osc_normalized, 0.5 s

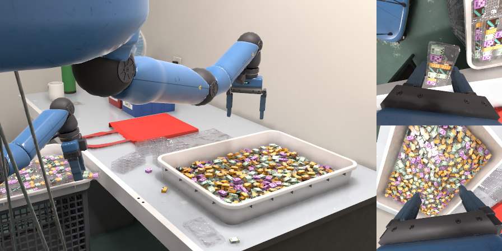R 700 -441 998, 0 0 -100, 0 100 0, 94. L 560 85 794, 5 -17 -98, 95 31 -1, 61. Camera -667 -524 1410, 93 18 -32, 20 -98 2

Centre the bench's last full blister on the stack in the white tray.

[0.000, 0.000, 0.000, 0.000, 0.000, 0.000, -1.00, 0.454, 0.508, -0.138, 0.006, -0.002, 0.533, -0.13]
